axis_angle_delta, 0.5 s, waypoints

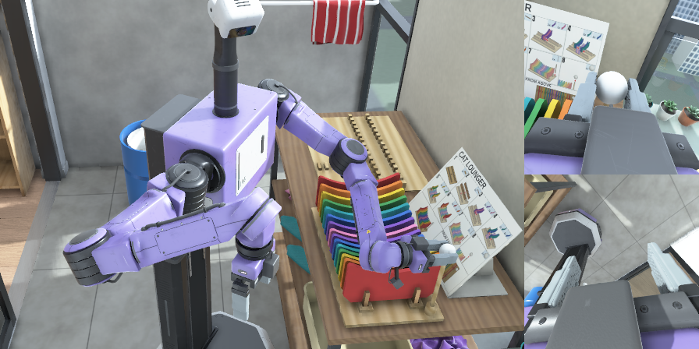R 329 -429 419, 0 0 -100, 0 -100 0, 94. L 670 68 248, 78 61 -13, 62 -78 1, 41. Base. Camera 619 -1103 1244, -31 75 -59, 91 41 4

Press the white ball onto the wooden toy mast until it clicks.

right position: 0.0 0.0 0.0
left position: 0.4 -0.6 -0.8; rotation: 0.02 0.01 1.00 0.5; gripper: 3.2
base: 0.0 0.0 0.0
